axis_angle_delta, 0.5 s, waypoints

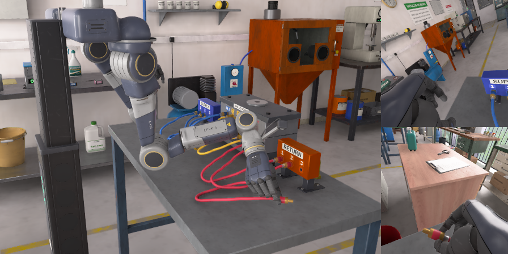R 396 -480 934, 35 -36 -87, -72 -69 -1, 5, tips 16 31 125, 16 59 126, 7 44 65, -9 41 57, -21 41 52. L 448 471 1087, 42 1 -91, -72 -61 -34, 19, tips 15 -23 124, 15 -71 126, 7 -44 74, -10 -41 66, -22 -39 59. Base. Camera -255 -1199 1445, 44 84 -31, 89 -46 0

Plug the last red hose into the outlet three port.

right position: -6.3 -3.4 7.0; rotation: -0.27 -0.26 0.93 3.9; gripper: 0.0; thumb: 0.3 2.6 -1.0; index: 0.4 -2.4 -1.1; middle: 0.0 0.1 -0.2; ring: -0.1 0.3 -0.2; little: 0.0 0.0 -0.1
left position: 0.0 0.0 0.0; gripper: 2.0; thumb: 0.0 0.0 0.0; index: 0.0 0.0 0.0; middle: 0.0 0.0 0.0; ring: 0.0 0.0 0.0; little: 0.0 0.0 0.0
base: 0.0 0.0 0.0
